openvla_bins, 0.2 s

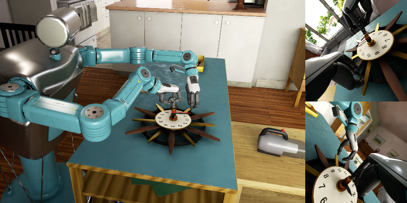R 93 19 1127, 26 81 52, 92 -38 13, 0, tips 21 44 81, 18 45 124, 6 43 74. L 184 13 1249, -1 88 47, -21 -46 86, 25, tips 16 -27 124, 21 -66 125, 4 -66 125. Base. Camera 655, 1 -88 -47

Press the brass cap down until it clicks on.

128 132 130 128 128 128 0 128 128 128 128 128 128 128 128 128 128 128 128 128 128 128 65 128 128 128 128 128 128 128 128 128 128 128 128
